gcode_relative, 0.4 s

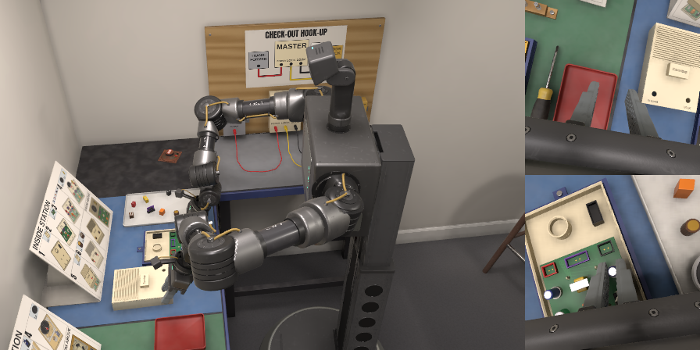R 549 -94 38, 54 -1 -84, -2 -100 0, 11. L 544 284 155, 47 6 -88, 13 -99 0, 36. Base. Camera 276 1252 1382, -1 -78 -63, -100 1 0

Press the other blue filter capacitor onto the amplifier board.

T1 G91 G1 X-0.4 Y-0.3 Z5.8 A0.0 B0.0 C0.0 S0.0
